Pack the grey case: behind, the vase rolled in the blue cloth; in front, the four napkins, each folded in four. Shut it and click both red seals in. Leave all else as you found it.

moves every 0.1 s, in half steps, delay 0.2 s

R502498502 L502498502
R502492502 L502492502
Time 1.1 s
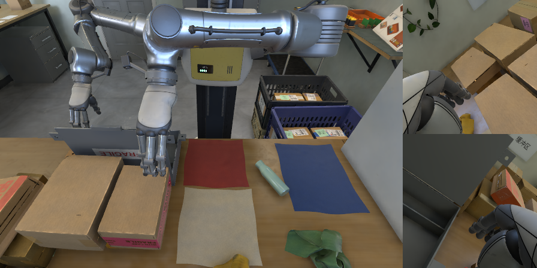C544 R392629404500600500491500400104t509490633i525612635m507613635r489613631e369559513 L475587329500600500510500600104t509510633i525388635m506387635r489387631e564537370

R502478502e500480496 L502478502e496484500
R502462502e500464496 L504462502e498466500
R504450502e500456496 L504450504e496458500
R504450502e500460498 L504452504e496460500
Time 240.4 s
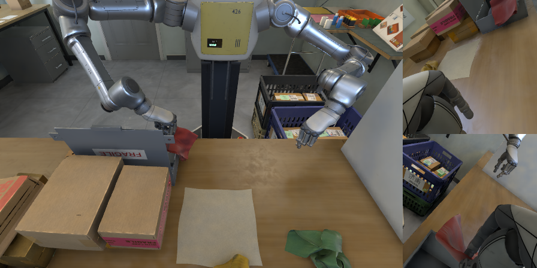C544 R467638394500600500600500496000t517544633i518560634m507548568r489546560e393540443 L597641385500600500583500556018t515473634i516425636m507453580r489456572e668598470

Rt500508497
Rt500508497
Rt500508497
Rt500508497
R496502502t500508497
R490506502t500508497
R484512502t500508497
R480518502t500508497
R478522502t500508497
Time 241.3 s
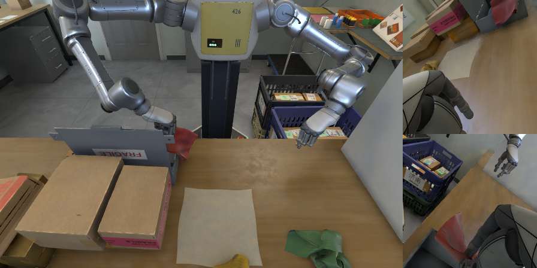C544 R466640394500600500600500496000t517543633i518560634m507548568r489546560e392541443 L597641385500600500583500556018t515473634i516425636m507453580r489456572e668598470

R478524502t500508497
R478524502t500508498
R478526502t500508498
R480528502t500508497
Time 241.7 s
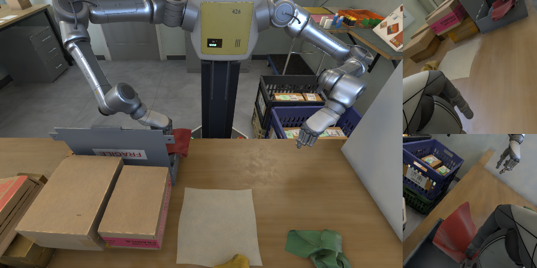C544 R461645394500600500600500496000t517543633i518560634m507548568r489546560e391545445 L597641385500600500583500556018t515473634i516425636m507453580r489456572e668598470

R482530502t500508497
R484530502t500507497
R484530502t500508497
R484528502t500508497
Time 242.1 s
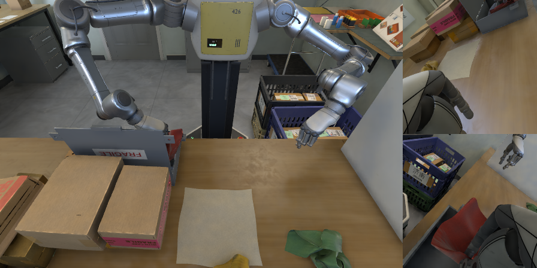C544 R457651394500600500600500496000t517544633i518560634m507548568r489546560e390549445 L597641385500600500583500556018t515473634i516425636m507453580r489456572e668598470

R484524502t500508497
R482524502t500508497
R482522502t500508497
R480518502t500508497
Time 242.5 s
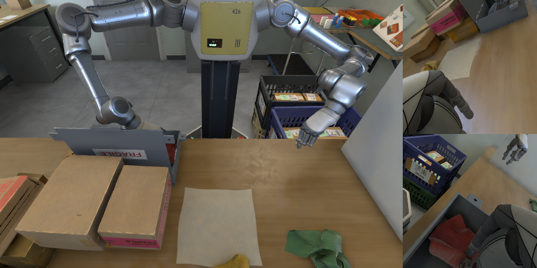C544 R453657394500600500600500496000t517544633i518560634m507548568r489546560e389554446 L597641385500600500583500556018t515473634i516425636m507453580r489456572e668598470

R480512502t500508497
R478506504t500508497
R478502502t500508497
R476500502t500508497
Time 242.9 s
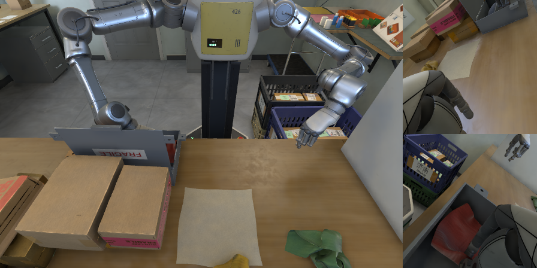C544 R449661394500600500600500496000t517543633i518560634m507548568r489546560e388556447 L597641385500600500583500556018t515473634i516425636m507453580r489456572e668598470

R476500502t500508497
R478500502t500508497
R482500502t500508497
R486498502t500508497
